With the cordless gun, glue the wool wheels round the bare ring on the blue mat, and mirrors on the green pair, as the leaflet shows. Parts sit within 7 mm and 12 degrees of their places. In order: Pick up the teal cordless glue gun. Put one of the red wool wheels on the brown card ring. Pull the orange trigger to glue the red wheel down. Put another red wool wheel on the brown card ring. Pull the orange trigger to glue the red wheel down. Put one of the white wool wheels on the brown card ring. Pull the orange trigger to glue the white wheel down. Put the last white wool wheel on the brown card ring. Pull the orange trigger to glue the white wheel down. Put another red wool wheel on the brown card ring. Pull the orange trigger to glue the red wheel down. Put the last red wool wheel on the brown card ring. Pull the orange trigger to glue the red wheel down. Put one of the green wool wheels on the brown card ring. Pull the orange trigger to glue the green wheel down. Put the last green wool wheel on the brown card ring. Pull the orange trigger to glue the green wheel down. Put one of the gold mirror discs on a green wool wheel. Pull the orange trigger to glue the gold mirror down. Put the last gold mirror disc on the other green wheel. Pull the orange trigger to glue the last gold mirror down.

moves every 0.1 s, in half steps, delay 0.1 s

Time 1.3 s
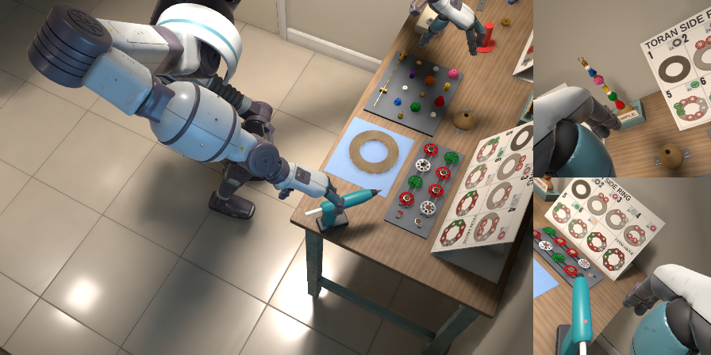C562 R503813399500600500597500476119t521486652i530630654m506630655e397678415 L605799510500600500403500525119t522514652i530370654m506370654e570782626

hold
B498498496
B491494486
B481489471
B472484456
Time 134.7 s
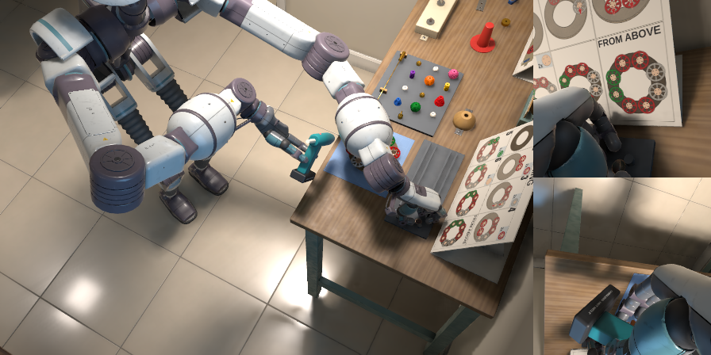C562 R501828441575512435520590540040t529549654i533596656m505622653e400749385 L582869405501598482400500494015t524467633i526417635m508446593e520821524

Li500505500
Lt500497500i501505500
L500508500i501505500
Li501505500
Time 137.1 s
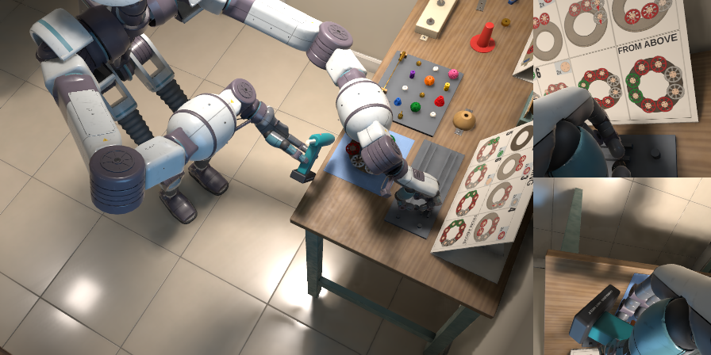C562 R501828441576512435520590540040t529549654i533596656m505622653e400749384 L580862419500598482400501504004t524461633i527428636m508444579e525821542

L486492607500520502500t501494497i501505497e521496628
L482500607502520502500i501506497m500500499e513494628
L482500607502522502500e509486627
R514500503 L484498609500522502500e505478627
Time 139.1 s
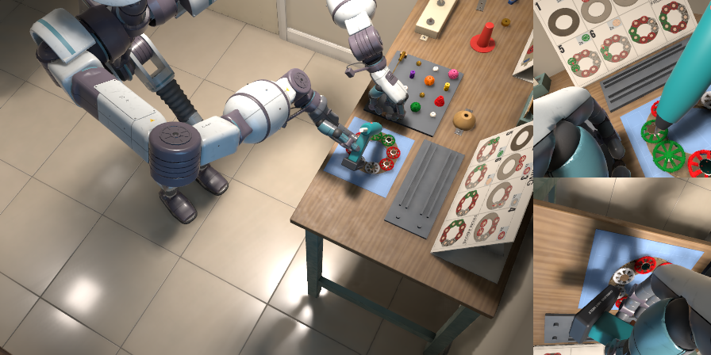C562 R538835453576512436520590539040t530549654i533596656m505622653e428756404 L566861495491599485415500552004t524461633i527428636m508444579e518790628

Lt501497499
hold
hold
Rt498524491m501485501
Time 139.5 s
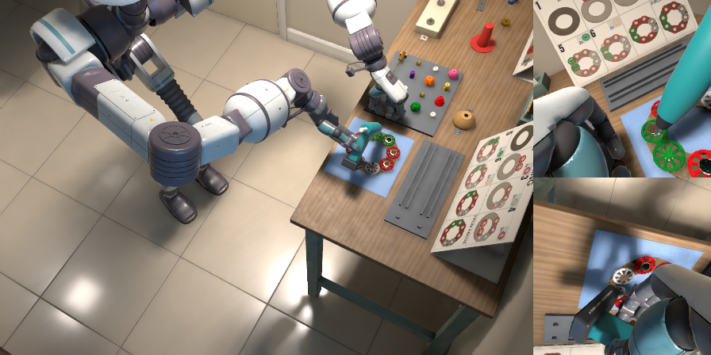C562 R538835453576512436520590539040t530549654i533596656m505622653e428756404 L566861496490598485415500552004t524461633i527428636m508445581e518790628

Rt495524490 L500500500m500500501
Rt495524490m501487501
Rt499524490m500488500
Rt504523490m500485499
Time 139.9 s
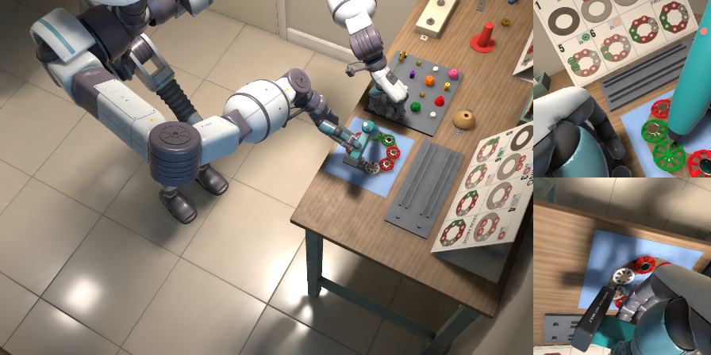C562 R538835453576512436520590539033t520550653i533596656m506610655e428756404 L566861496490598485415500552004t525461633i527428636m508445582e518790628

Rt508523491m499484498
hold
hold
hold
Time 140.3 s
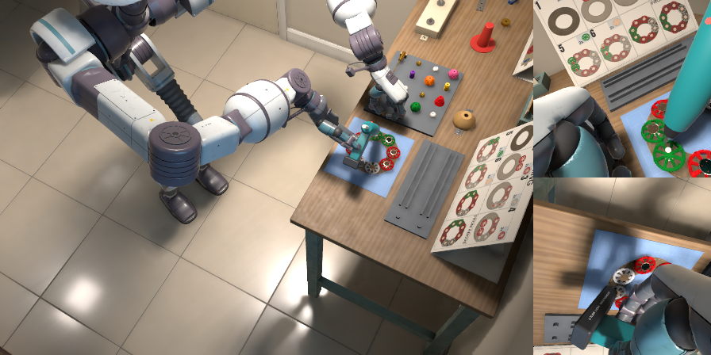C562 R538835453576512436520590539031t524548654i532595655m505604654e428756404 L566861496490598485415500552004t525461633i527428636m508445582e518790628

Rt504525490m500509500
Rm500518500
Rm501518500
Rm501518498
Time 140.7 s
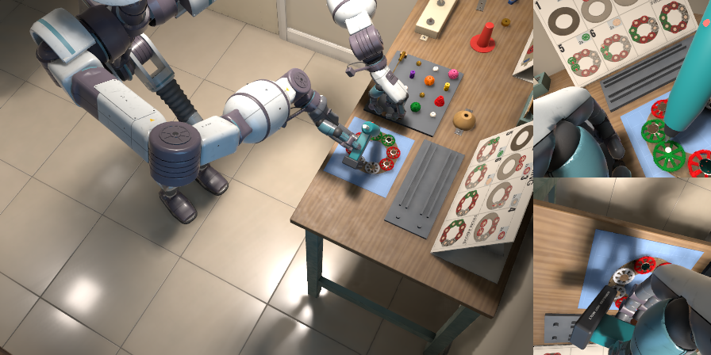C562 R538835453576512436520590539038t523549653i533596656m505620654e428756404 L566861496490598485415500552004t525461633i527428636m508445582e518790628

Rt507523491m500506499
Rt508523491m499497500
Rt509522491m499492501
hold
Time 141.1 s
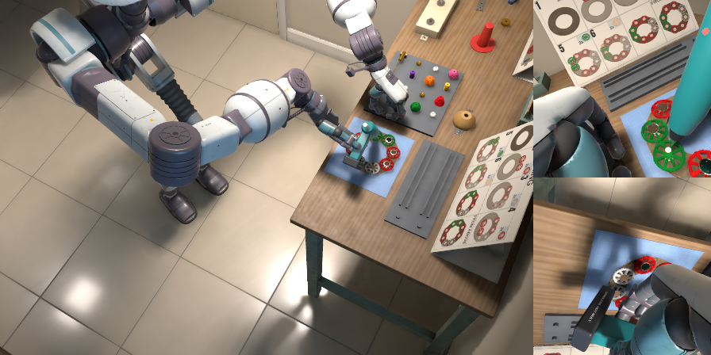C562 R538835453576512436520590539040t523550653i533596656m505623654e428756404 L566861496490598485415500552004t525461633i527428636m508445582e518790628

hold
R486482479 L486500477
R472466457502500498500 L470500451500500498500
R465470445507506491500 L458504432t500497499i501503498
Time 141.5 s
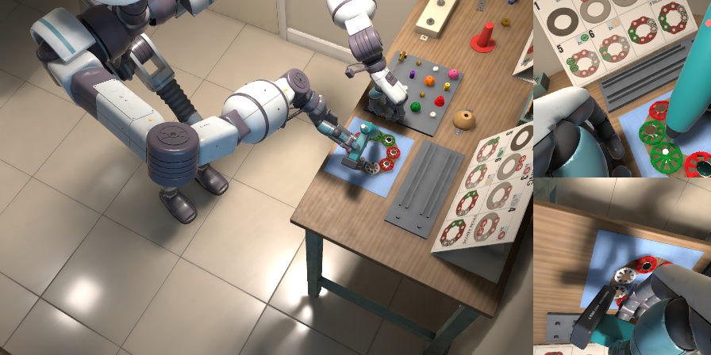C562 R537833451576512436520590539039t525550653i533597656m505621654e427756403 L565861493490598485415500552004t525461633i527428636m508445582e518791627

R466490449514512483500e450518457 L458508430
R474510457518518478500e457544462 L472524453
R479516464518518474500e459556466 L490536481500498500500e504522480
R479520468518520474500 L498532500
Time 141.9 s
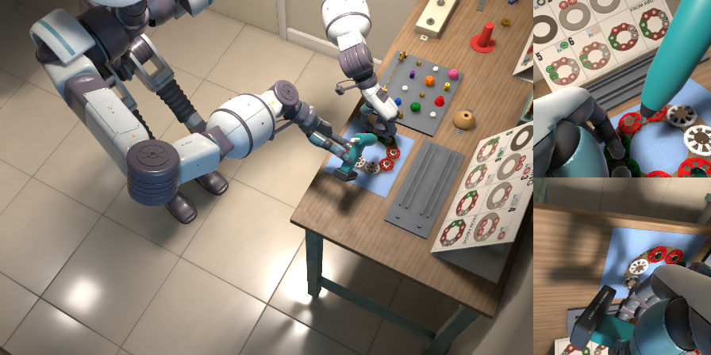C562 R531832440571510430534582546039t525550653i533597656m505621654e416758393 L558864481491599486415500552004t524461633i527428636m508445582e521802618

R479516466518520474500 L498518500
R477520464518518474500 L498510500
R477520464518518474500
R479520464518518474500
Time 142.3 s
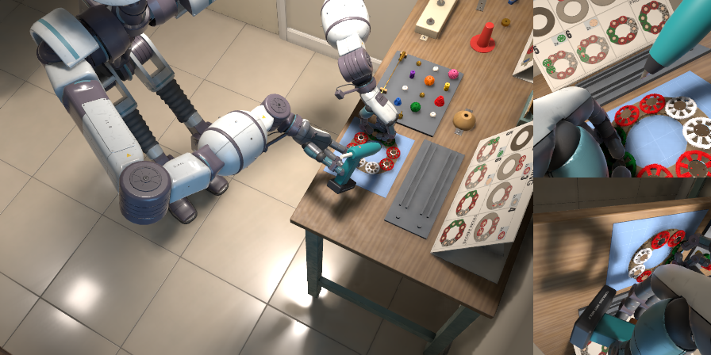C562 R525836432561509421557565551039t525550653i534596656m505621654e406775386 L558868481491599485414500552004t524461633i527428636m508445582e521803617

R481518464519520472500 Lt500496498
R479520464519520472500e459562486 Lm500500499
R479520464518518474500
R479518464516518473500 Lt500495498i500504498m500499498
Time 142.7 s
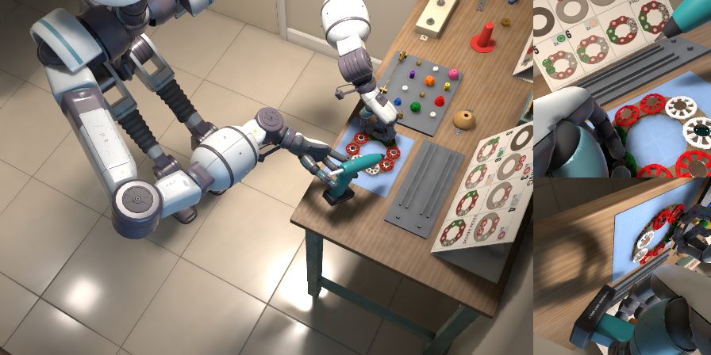C562 R521841424551510414574546549039t525550653i534596656m505621654e397788383 L558868481491599485414500552004t524461633i527428635m508445582e521803617

R479518464518518474500 Lm500499498
R479518464518518474500 Lt500497499i500503499
R479518464518518474500e464552499 Lt501496498
R479518464516518473500e468548501 Lt501497499
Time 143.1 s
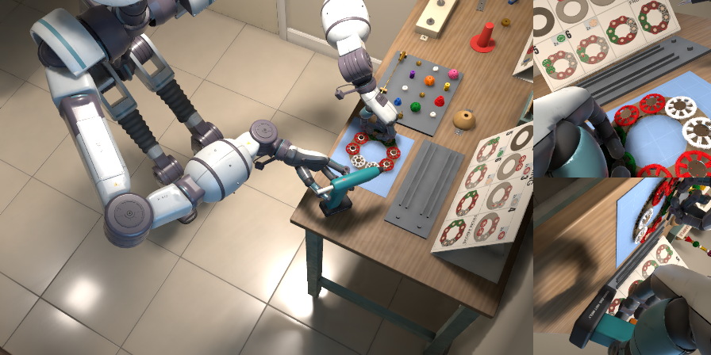C562 R517844417542514410585527544039t525550653i534596656m505621654e391797382 L558868481491599485414500552005t524461633i527428636m508444580e521803617

R481516466516518475500e470544503 Lt501496498
R484514472514516479500e474538504 Lt501495498i501504498
R488510479510512483500e482530504 Lt501496498
R493506489505506490500 Lt501497499i501503499m500500501
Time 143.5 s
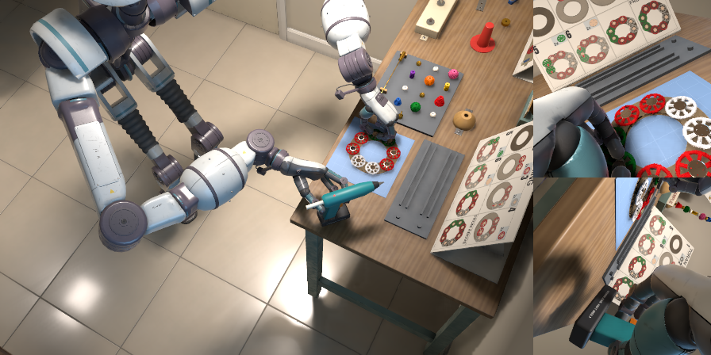C562 R513848410533519408593509535039t525549653i534596656m505621654e385806382 L558868481491599485414500552005t524461633i527428636m508444580e521803617

hold
R500500500500500498500 L498500500t500497499m500501502
R500500502
Lm500501502
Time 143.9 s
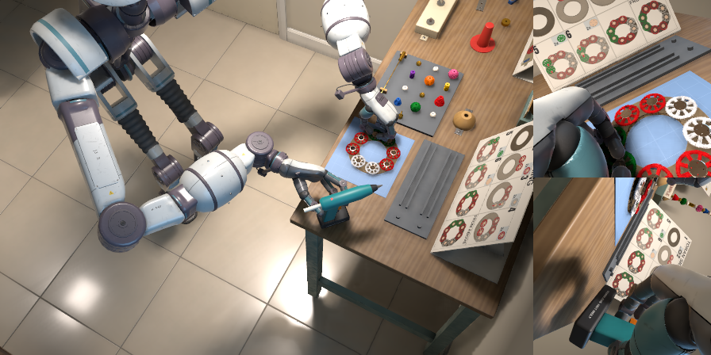C562 R513849409532519407594505534039t526549653i534596656m505621654e383808382 L558868481491599485414500552004t525461633i527428636m508445581e521803617

hold
R500498500
L500502500
hold
Li500503498
Lt500496499m500499499
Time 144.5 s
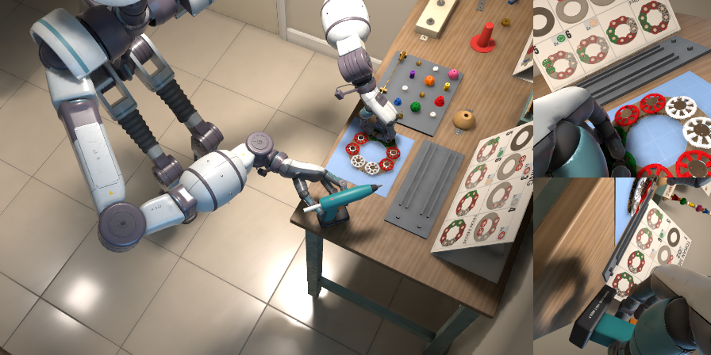C562 R513848409532519407594505534039t526549653i534596656m505621654e383808382 L558868481491599485414500552004t524461633i527428636m508445583e521803617

Li500504498m500499498
Lt501495498m500499497
Lt501494498i501506497
hold
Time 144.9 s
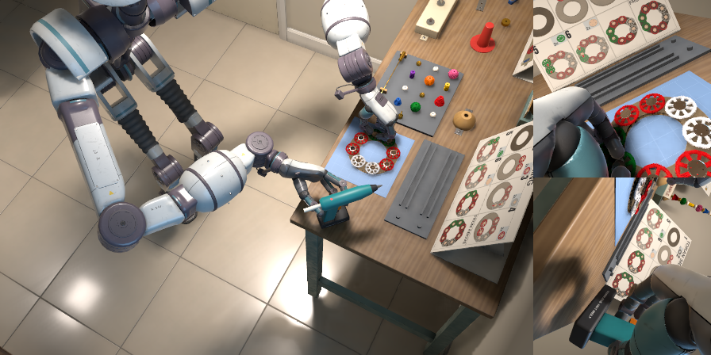C562 R513848409532519407594505534039t526549653i534596656m505621654e383808382 L558868481491599485414500552004t524461633i527428636m508444580e521803617

Lm500500499
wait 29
Lt501495498i501505498
Lt500498499i500502499
Lt500501500i500499500
hold
Lt500502500i500498500
hold
Lt500504500i499496500
Lt500509502i498490500m500501504
Lt500511502i498487500m500500507
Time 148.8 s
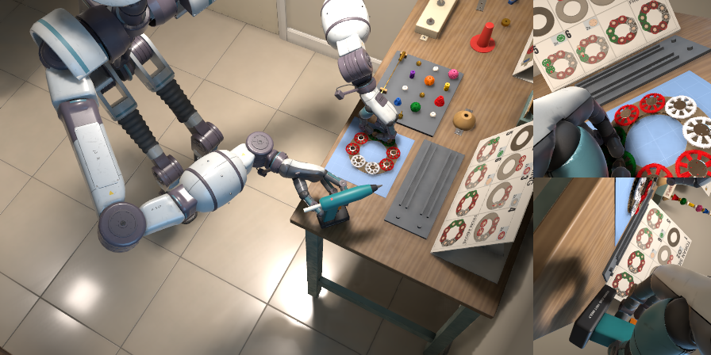C562 R513848409532519407594505534039t526549653i534596656m505621654e383808382 L558868481491599485414500552009t524464633i527425635m508444579e521803617

Lt500509501i498488500m500500507
Li500497500m500500508
Li500502500m500501506
Lt500498500m500501505
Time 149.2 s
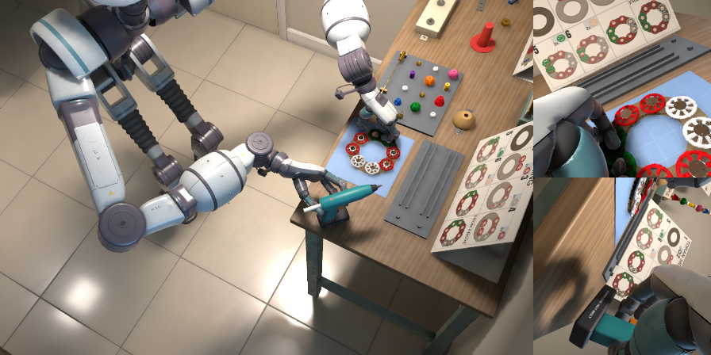C562 R513849409532519407594505534039t526549653i534596656m505621654e383808382 L558868481491599485414500552024t524473634i525414635m508445589e521803617

L500500502t500495499i500503500m500500503
L500498502t500494499
L500496500t500494498m500500501
Lt500499500i500502500
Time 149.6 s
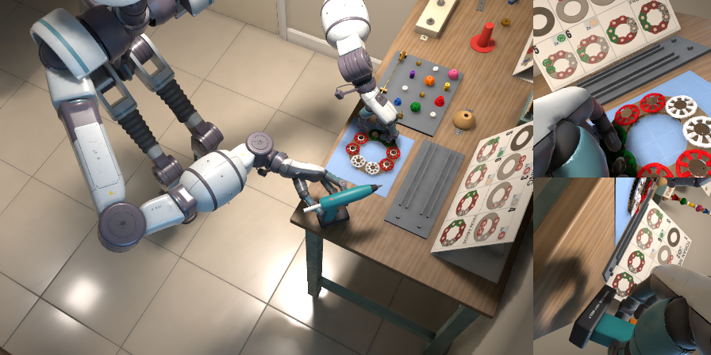C562 R513849409532519407594505534039t526549653i534596656m505621654e383808382 L558868481491599485414500552017t524469633i526417635m508445593e521803618

Lt500498500i500504499m500500497
Lt500502501i500499500m500500501
Lt500500501m500500501
hold
